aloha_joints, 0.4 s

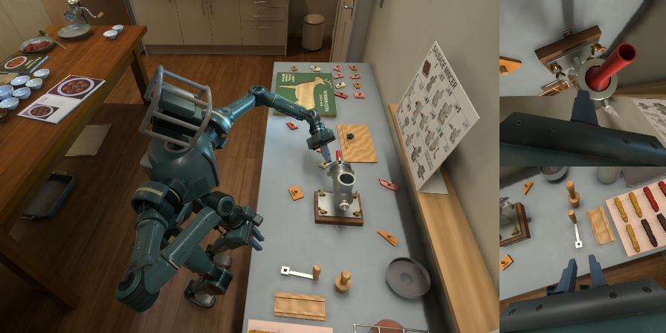R joints 119 63 -89 130 -89 87 60, 406 -214 228, 49 7 -87, 14 -99 0, 23. L joints 70 76 -71 97 -40 41 74, 537 283 158, 52 -76 -38, 74 19 65, 0. Torso joints 309. Base. Camera 597 -687 1118, -27 63 -73, 94 35 -5
[1.223, 1.327, -1.243, 1.688, -0.696, 0.720, 1.285, 0.00, 2.072, 1.106, -1.556, 2.277, -1.548, 1.512, 1.053, 0.21, 0.309, 0.000, 0.000, 0.000]

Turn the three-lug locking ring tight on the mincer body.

[1.337, 1.155, -1.212, 1.409, -0.754, 0.891, 1.332, 0.00, 2.072, 1.106, -1.556, 2.277, -1.548, 1.512, 1.053, 0.21, 0.309, 0.000, 0.000, 0.000]
